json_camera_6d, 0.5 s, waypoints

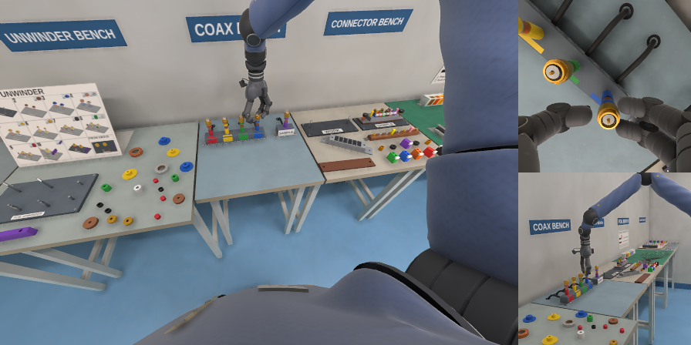R -11 -251 807, 1 65 76, 64 -59 49, 27, tips 0 -26 159, 15 24 160, -15 24 160. Base. Camera 562, 0 -64 -77
{"arm": {"position": [-0.011, -0.251, 0.807], "rotation": [-0.766, -0.487, 0.420, 0.643, -0.587, 0.492], "gripper": 0.027, "thumb": [0.000, -0.026, 0.159], "index": [0.015, 0.024, 0.160], "middle": [-0.015, 0.024, 0.160]}, "base": [0.000, 0.000, 0.000]}

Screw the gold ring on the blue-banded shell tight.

{"arm": {"position": [-0.011, -0.251, 0.807], "rotation": [-0.764, -0.489, 0.421, 0.645, -0.586, 0.491], "gripper": 0.017, "thumb": [0.000, -0.021, 0.159], "index": [0.015, 0.019, 0.160], "middle": [-0.015, 0.019, 0.160]}, "base": [0.000, 0.000, 0.000]}
